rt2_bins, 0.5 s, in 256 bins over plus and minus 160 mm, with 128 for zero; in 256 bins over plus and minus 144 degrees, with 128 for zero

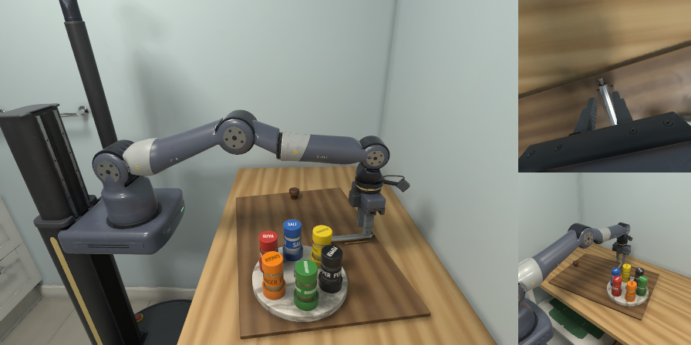R 749 -32 53, 0 0 -100, 17 -98 0, 29. Base. Camera 548 -725 556, -11 90 -43, 99 9 -6

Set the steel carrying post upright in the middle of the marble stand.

0 129 127 123 128 128 128 187 128 128 128
